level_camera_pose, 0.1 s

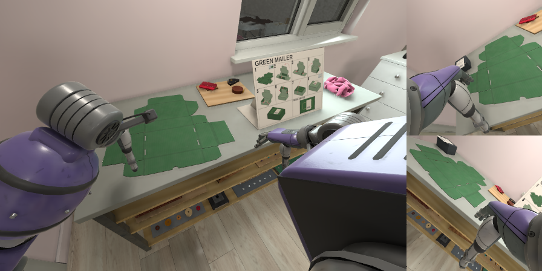R 232 430 321, 0 100 0, -54 0 84, 96, tips 15 -12 123, 21 106 124, 4 106 125, -13 107 122. L -201 326 259, 0 100 0, 54 0 -84, 96, tips 15 12 123, 21 -106 124, 4 -106 125, -13 -107 122. Base. Head -33 46. Camera 1304, 0 72 70, 100 0 0
R558608330500600500446500584096t500500500i500500500m500500500r500500500 L450581315500600500554500416096t500500500i500500500m500500500r500500500 B500500500 E500500

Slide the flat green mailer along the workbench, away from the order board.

L450582315 B536475460
